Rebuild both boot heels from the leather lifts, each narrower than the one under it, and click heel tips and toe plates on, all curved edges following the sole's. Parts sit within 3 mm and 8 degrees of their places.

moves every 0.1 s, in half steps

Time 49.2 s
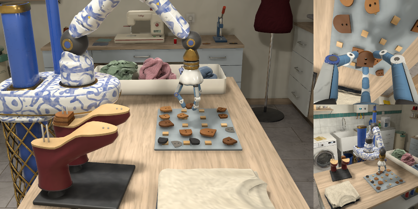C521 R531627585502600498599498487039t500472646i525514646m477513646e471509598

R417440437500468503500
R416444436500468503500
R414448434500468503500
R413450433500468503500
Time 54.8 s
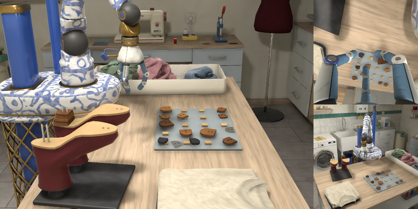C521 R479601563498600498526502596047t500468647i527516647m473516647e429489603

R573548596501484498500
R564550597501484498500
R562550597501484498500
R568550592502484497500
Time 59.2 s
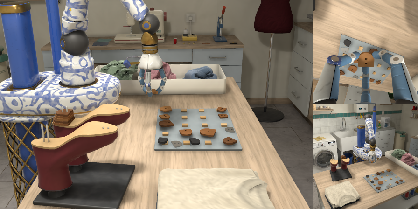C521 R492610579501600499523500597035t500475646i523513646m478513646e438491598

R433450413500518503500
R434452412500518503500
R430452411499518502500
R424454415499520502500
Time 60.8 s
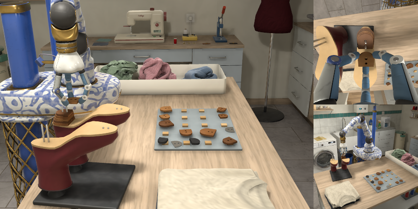C521 R434594513500600499562501578035t500475646i523513646m478513646e421494584

hold
hold
hold
R490500503
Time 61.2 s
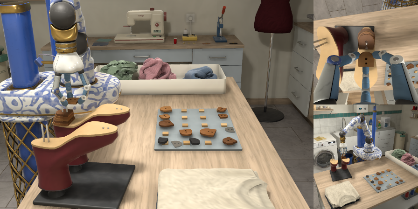C521 R434594513500600499562501578035t500475646i523513646m478513646e420494584

R476502505499502502500
R467508507
R465512506
R478514503
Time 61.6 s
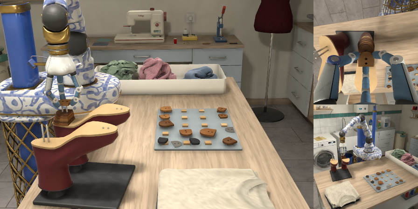C521 R427596514499600498563502578035t500475646i523513646m478513646e419493585

R492514501
R500514500
R500516500
R500516500e493504492
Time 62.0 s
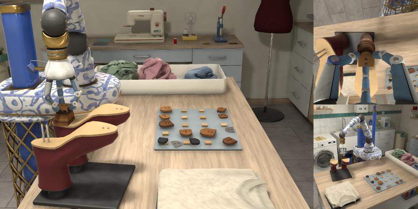C521 R426599514499600498563502578035t500475646i523513646m478513646e419494584

R500516500t500509496i488494495m512493494
R500512500t500503499i496498499m504497499
R502506501t500499500i501500500m499500500
Rt500499500i501501500m499501500
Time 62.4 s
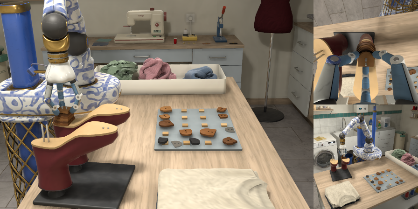C521 R426601514499600498563502578038t500473647i524514646m476513647e418494582

Rt500498500i502501500m499501500
Rt500498500i502501500m499501500
Rt500496500i503502500m497502500
Ri502501500
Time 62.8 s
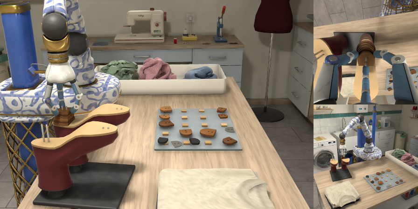C521 R426601514499600498563502578044t500470647i527515646m475515647e418494583

hold
R500488500t500499500
R500470500t500499500m499500500
R517454513500502500500
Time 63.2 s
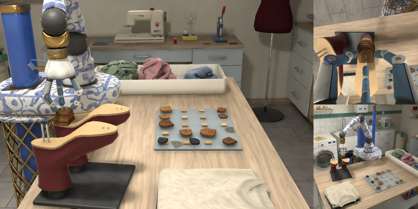C521 R427597515499600498563502578047t500468647i527516646m473516647e418494584

R544442531
R571456552500506500500
R590478566502512501500
R600494574502516501500
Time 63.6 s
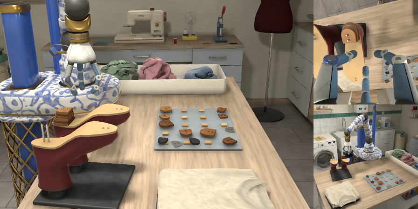C521 R444589527498600498568503573047t500468647i527516646m473516647e421490595

R603500576500516500500t500501500m501499500
R602502578501516498500t500505500i495497500m505497500
R603508576503516500500i492495500
R603516573501516498500t500505500i496498500m505497500
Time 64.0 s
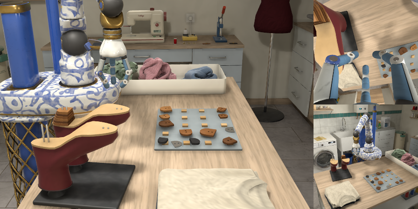C521 R464590541498600498576503565040t500472647i524514646m476514647e425488602

R601524575501516498500t500505500i496498500m505497500
R599528575501516498500t500505500i497499500
R600534574501516498500t500503499i496498499m504498498
R601538572501516498500t500501500i500500501m501500500
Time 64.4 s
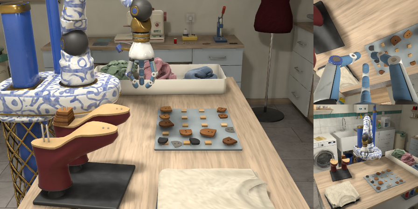C521 R489597560498600498584503554028t500477646i519511646m481511646e432490600

R598540572501516498500t500502499i498498499m504498499
R598540572500516497500t500507498i492495497m508495497e558524474
R598540572500516497500t500500501i500500501m499500500e565528477
R599542571502516497500i502501501m497502501
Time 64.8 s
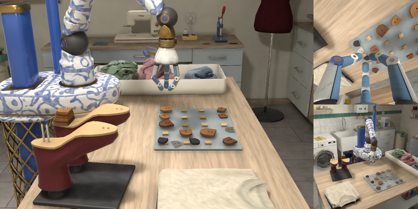C521 R511606576498600498590502543021t500480646i516509646m485509645e446495594

R599542571502516497500
R598542572500516497500t500499500
R598542572500516497500
R598542572500516497500
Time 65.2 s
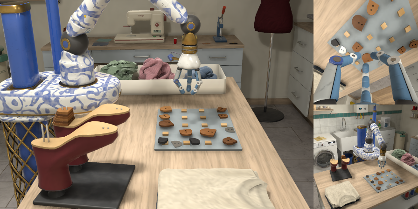C521 R530614590499600499594502533028t500478647i519511647m481511646e464505595

R598544570500516497500
R598546570500516497500
R596550568500516497500
R596554568500516497500
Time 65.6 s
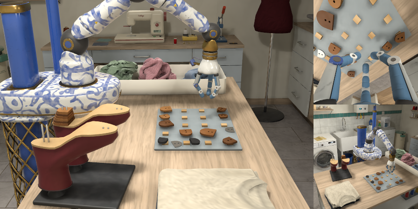C521 R554625607498600499598502519028t500478646i519511647m481511646e482520602

R593558566500516497500
R581564559501514496500
R566566545501510496500
R542556527
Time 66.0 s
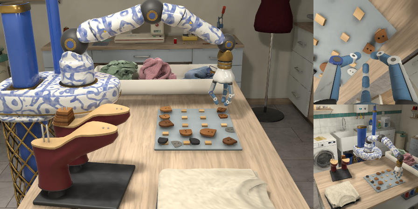C521 R570639619499600500599501510028t500478646i519511647m481511646e496542611

R520542513
R508524503
hold
hold
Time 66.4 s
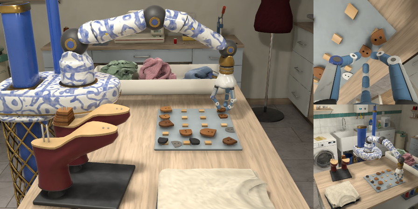C521 R572643620500600500599500511028t500478646i519511647m481511646e498548613

hold
hold
R500508500
R498518499498500499500
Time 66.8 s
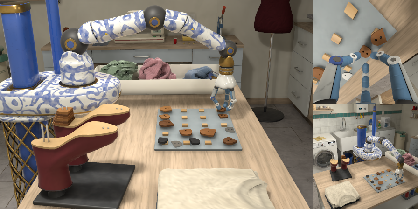C521 R572644620500600499599500511028t500478646i519511647m481511646e498548613

R498530499497500498500
R498536499497500498500
R500528500497500498500
R500518500
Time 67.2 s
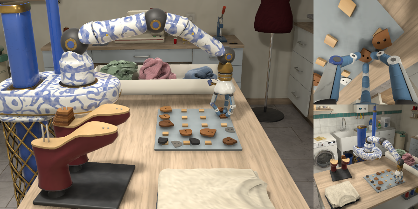C521 R572651620502600497599499511028t500478646i519511647m481511646e499551614

hold
hold
Rt500502500i498499500m502499500
Rt500505500i496498500m504498500
hold
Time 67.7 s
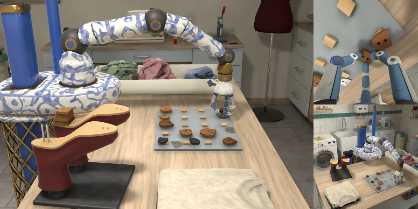C521 R572651620502600497599498511024t500481647i518510647m483510647e499551614

Rt500505500i495498500m504497500
Rt500504500i495497500m500500499
Rt500500499
Rt500504498i495497497m506496497
R500506497t500510495i488493493m514492494
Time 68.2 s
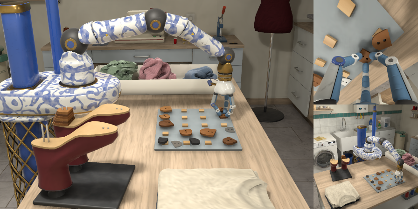C521 R572651620502600497599498511022t500481647i516509647m482510646e499551614

Rt500516492i482489488m521488489
Rt500517492i480489488m521488489
hold
hold
R500488500
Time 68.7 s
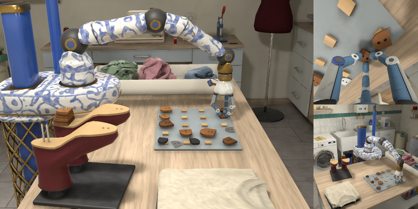C521 R572651620502600497599498511022t500482647i517509647m483510647e499551614

R496468499
R480438490500510500500t500507497i491495495m510495495
R463420476502522501500
R456430472502528501500t500493503i506504504m494504504
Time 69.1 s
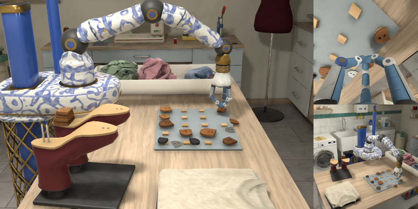C521 R569641618502600497600498505000t500492643i506503642m494503642e495539612

R472466481500520500500t500499501i499500501m501499500
Rt500495503i505504504m494504504
Rt500501500i499500500m501500500
R500500500500500500500t500497502i504503503m495503503
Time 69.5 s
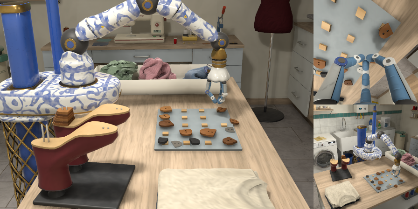C521 R564635615502600497600498494006t500488645i509505645m491505645e492533611

B504500500
B509500500
B509500500
hold
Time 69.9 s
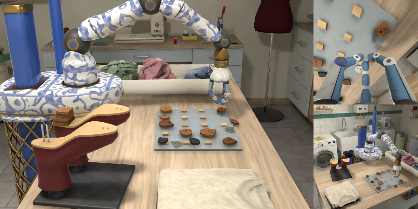C521 R567635615502600497600497494011t500487646i512507647m488507647e495533611

hold
hold
hold
hold
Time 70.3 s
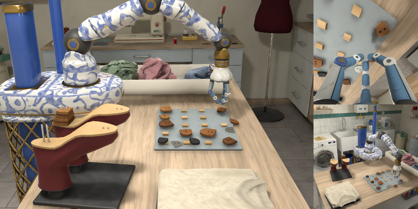C521 R567635615502600497600497494011t500487646i512507647m488507647e495533611

hold
R506504495t500496500i503502500m497502500
R518510489502498501500t500491500i507504500m493504500
R534520478502494501500t500492500
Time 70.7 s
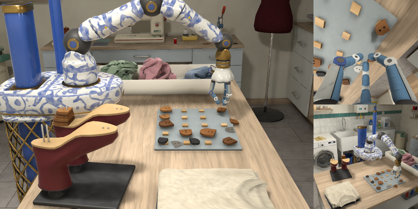C521 R569636614502600498600498494017t500483647i514508647m486508647e496535611

R546528470503492502500
R548528466503492502500
R543526470502492501500
R530518480
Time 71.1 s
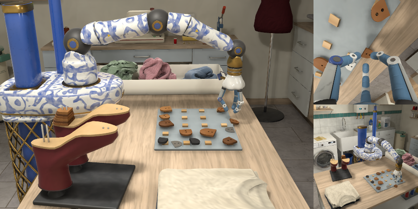C521 R579641607500600500600500501028t500478647i519511647m481511647e502553608

R518510489501498498500
R509504494
hold
hold
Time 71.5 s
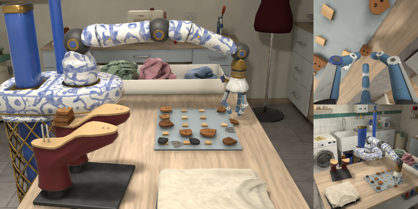C521 R581643606500600500600500502028t500478647i519511647m481511647e503559608

hold
R503514500499500502500
R504530501499502502500
R503534500
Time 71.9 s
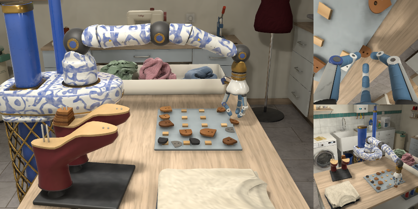C521 R581645606499600500600501501028t500478647i519511647m481511647e503563609

R500528500
R498518499
R498508499500500500500
R497504500
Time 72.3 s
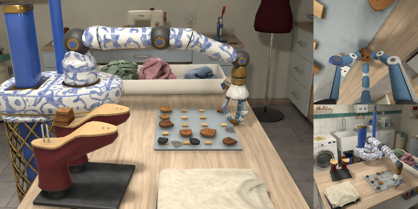C521 R581650606499600500600501501028t500478647i519511647m481511647e504566609

R497504500t500503500i497498500m503498500
R497500500t500505500i495497500m504497500
Rm504497500
Rt500505500i499499499m501500500
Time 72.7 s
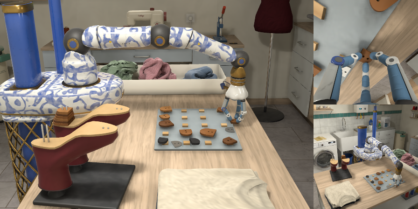C521 R581651606499600500600501501022t500482647i517510648m482509647e503565609

Rt500502499i495497498m504498498
R500502500t500506497i489494495m510495495
Rt500511494i483490491m516491491
Rt500513494i481489489m518490490
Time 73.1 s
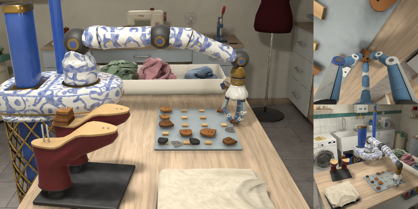C521 R581651606499600500600501501022t500482646i517510647m483510647e503565609

hold
hold
R493502500
R484502501
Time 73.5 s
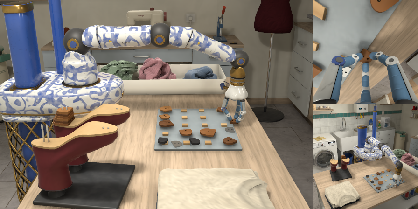C521 R580651606499600500600501501022t500483646i517510648m483510647e503564609

R480502503
R478502503500500500500
R476502505
R476502505500500500500
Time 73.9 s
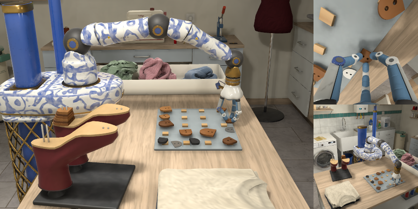C521 R575651606500600500600500501022t500483646i517510647m483510647e502555607

R478502503
R480504503500500500500
R489504502
hold
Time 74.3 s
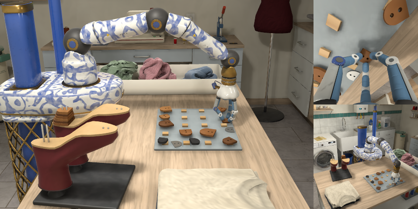C521 R572651607501600500600499500022t500482647i517510647m483510647e501550607

R498502499
hold
hold
R500496500
R498488499
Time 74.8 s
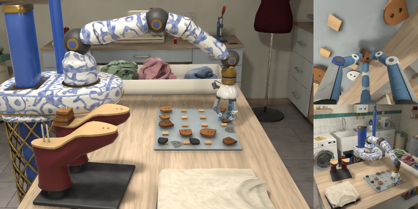C521 R572650607500600500600500501022t500482647i517510647m483510647e501549607

R493474500
R486466499
R484472501
R487482500
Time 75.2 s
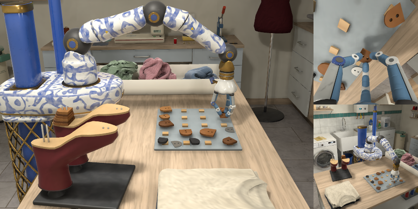C521 R569644607500600500600500501022t500482647i517510647m483510647e498543606

R492490501
hold
R500500500
hold
